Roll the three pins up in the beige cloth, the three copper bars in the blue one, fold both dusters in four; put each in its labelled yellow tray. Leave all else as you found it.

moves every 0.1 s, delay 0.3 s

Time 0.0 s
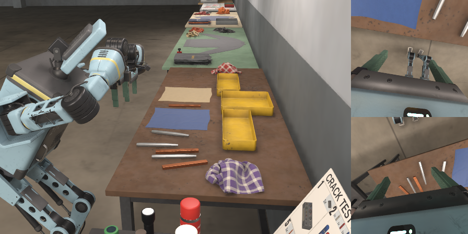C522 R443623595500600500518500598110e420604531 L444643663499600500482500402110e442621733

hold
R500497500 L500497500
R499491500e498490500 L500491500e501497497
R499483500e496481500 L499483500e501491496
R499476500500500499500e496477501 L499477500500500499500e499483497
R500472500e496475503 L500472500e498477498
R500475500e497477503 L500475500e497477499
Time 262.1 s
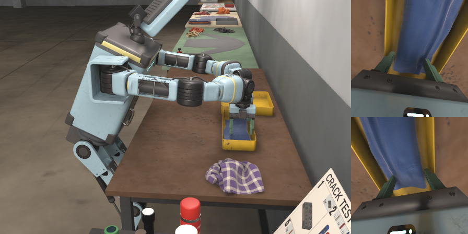C522 R570672622500600500599500488076e512608573 L574674660500600500401500512077e532618725

R500507500 L500507500
R500505500 L500505500
hold
L500501500
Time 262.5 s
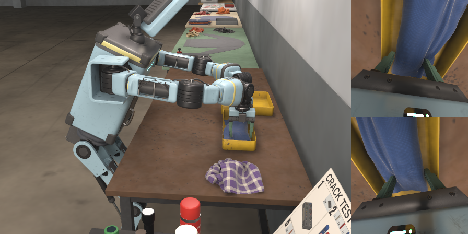C522 R570676622500600500599500488076e512610573 L574678660500600500401500512077e532620725

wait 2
R500501500500500500490 L500500500500500500481
R500501500500500500490
R500500500500500500490
R500500500500500500490
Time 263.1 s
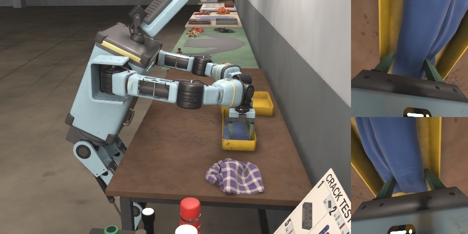C522 R570677622500600500599500488076e512611573 L574679660500600500401500512077e532621725

hold
L500500500501500500493
L500500500500500499504
R500500500500500500493 L500499500500500499500
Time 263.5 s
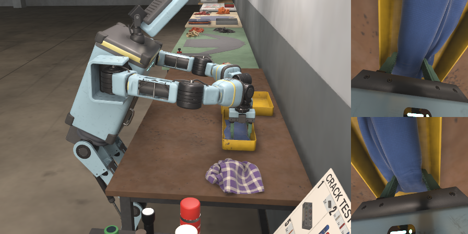C522 R570677622500600500599500488063e512611573 L574679660500600500401500512063e532621725

R499500500500500500504
R497500500 L498499500
R495500501 L495499500
R492500501 L493499501
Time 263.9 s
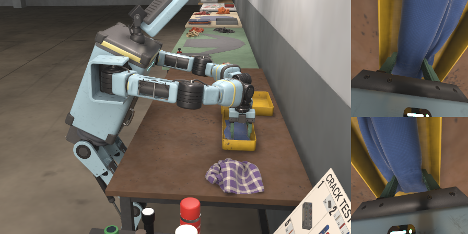C522 R570677622500600500599500488063e512611573 L574678660500600500401500512063e532621725

R491500501 L491499501
R491500501 L491499501
R491500501 L492499501
R492500501 L492499501
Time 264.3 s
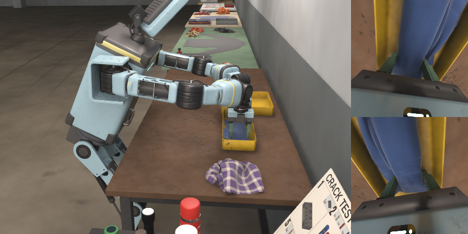C522 R568677622500600500599500488063e511610572 L572678660500600500401500512063e532621727

R492500501 L492499501
R492499501 L492500501
R493500501 L494499501
R495500501 L496499501
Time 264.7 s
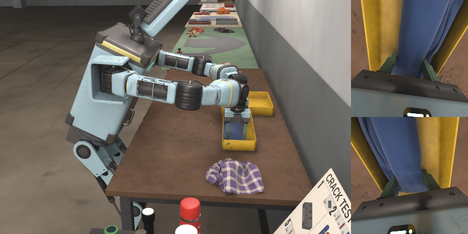C522 R565677623500600500599500488063e510610570 L569678660500600500401500512063e532622729

L497500500
hold
hold
hold
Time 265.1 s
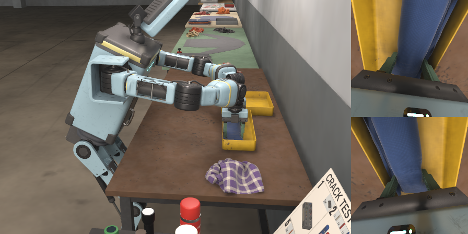C522 R562677623500600500599500488063e509610568 L566678661500600500401500512063e532623731

R500500500500500500514 L501500500500500500514
R501499500500500500507 L501499500500500500507
R500498500 L501498500
R500497500 L500498500
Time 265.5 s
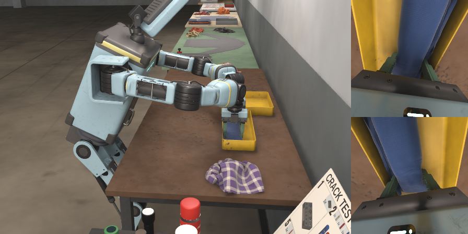C522 R562677623500600500599500488064e509610568 L566678661500600500401500512063e532623731

L501498500
R501499500
hold
hold
